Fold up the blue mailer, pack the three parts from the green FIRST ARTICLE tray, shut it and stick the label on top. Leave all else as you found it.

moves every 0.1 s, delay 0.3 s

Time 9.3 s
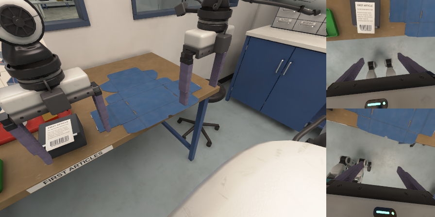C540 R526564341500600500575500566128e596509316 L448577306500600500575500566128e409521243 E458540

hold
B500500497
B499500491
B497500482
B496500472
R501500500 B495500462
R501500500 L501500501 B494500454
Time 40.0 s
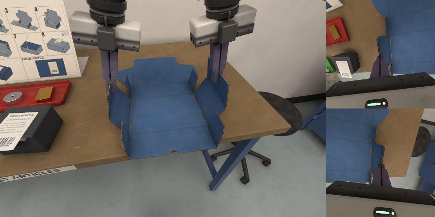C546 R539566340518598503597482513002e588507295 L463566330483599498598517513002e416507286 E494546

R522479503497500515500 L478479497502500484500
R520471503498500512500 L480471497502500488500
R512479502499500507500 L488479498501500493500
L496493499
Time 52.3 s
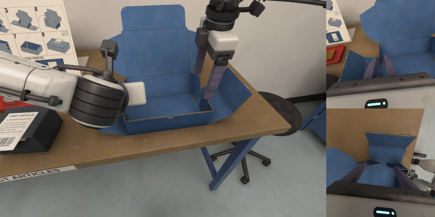C546 R530573345498600508511508401105e591508294 L467572338489563577599500514026e405502278 E494546

R502509491496498499500 L463484503487501488500
R502509491496498499496 L463493506491501484506
R502510491495498499500 L463499506494502482500
R502510492495499499500 L464500506496502481507
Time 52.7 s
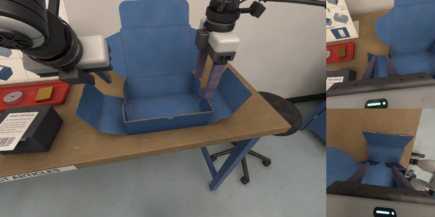C546 R530573342499600505513505401082e591508294 L450560336501581559598489514039e386503263 E494546

R501510495497499499500 L465502506496501482500e475526468
R501510496498499499500 L470501506496501485500
L483500504498500491500
hold
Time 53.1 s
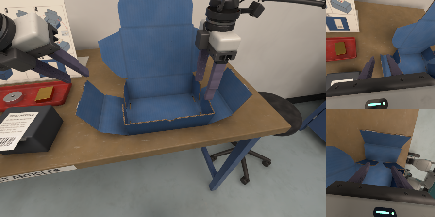C546 R530573340500600501514501401082e591508295 L434560339525581553592463513046e371516248 E494546

hold
L501500501500500501500
R502510498499500500494 L500505500498501500500
L500520500492503499500
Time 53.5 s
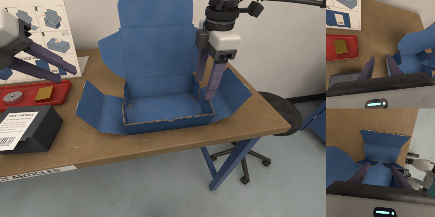C546 R530573340500600500514500401082e590508295 L431560340530580552590458513046e369519245 E494546

R501510499499499499487 L500532500487505498503
L502535500487506495500
R501508499499499499491 L504531500490506491509
L506524501494505487500
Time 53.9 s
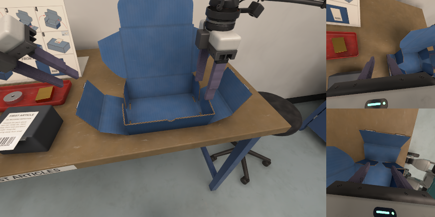C546 R530573340500600500515500401068e590508295 L432570339534586539590458514046e370520248 E494546

R500507500499499500494 L508519501496504485516
L508518501497503485500e498515501
L512513503499502485504e499511501
L523499505503499487500
